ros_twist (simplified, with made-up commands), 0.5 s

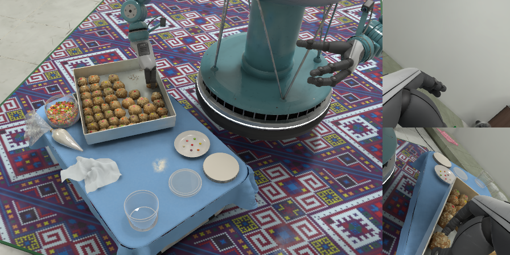R 189 -343 47, -4 6 -100, 88 47 -1, 11, tips 15 29 124, 15 67 125, 6 43 68. L 371 97 358, 31 -95 2, -95 -31 -1, 96, tips 15 12 123, 21 -106 124, 4 -106 125. Camera 1102 39 851, -67 -18 -72, -28 96 2

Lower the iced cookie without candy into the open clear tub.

right_twist: {linear: {x: 0.002, y: -0.001, z: 0.016}, angular: {x: 0.00, y: 0.00, z: 0.00}}
right_gripper: {position: 0.008}
right_thumb: {thumb_x: 0.000, thumb_y: 0.000, thumb_z: 0.000}
right_index: {index_x: 0.000, index_y: 0.000, index_z: 0.000}
right_middle: {middle_x: 0.000, middle_y: 0.000, middle_z: 0.000}
left_twist: {linear: {x: 0.000, y: 0.000, z: 0.000}, angular: {x: 0.00, y: 0.00, z: 0.00}}
left_gripper: {position: 0.096}
left_thumb: {thumb_x: 0.000, thumb_y: 0.000, thumb_z: 0.000}
left_index: {index_x: 0.000, index_y: 0.000, index_z: 0.000}
left_middle: {middle_x: 0.000, middle_y: 0.000, middle_z: 0.000}
